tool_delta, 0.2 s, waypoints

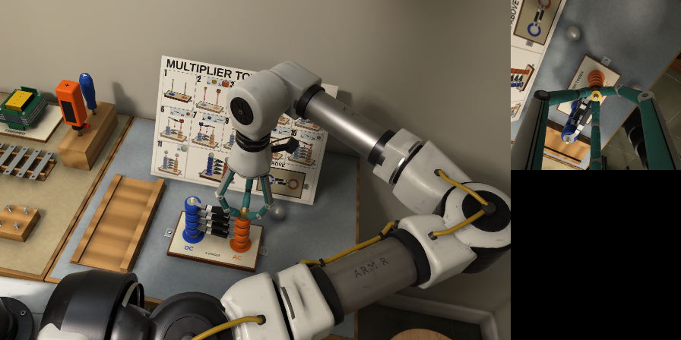R 42 732 552, 0 100 1, -17 1 -99, 14, tips 0 -13 199, 12 7 199, -12 7 199. Base. Camera 870, 6 74 67, 100 -9 0

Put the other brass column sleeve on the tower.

R500500501500500500486t500508497i490493496m510495496
